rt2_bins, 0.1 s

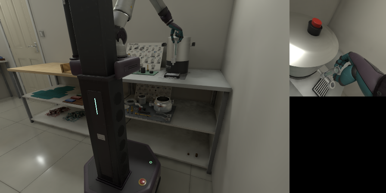R 559 -228 1051, 0 1 -100, 29 -96 -1, 18, tips 14 30 124, 24 64 125, 6 63 124, -10 40 61, -21 39 55. Base. Camera -598 -419 1044, 86 35 -37, 37 -93 -2

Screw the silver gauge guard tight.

0 128 128 128 128 127 87 246 128 128 128 128 128 128 128 128 128 128 128 128 128 128 128 128 128 128
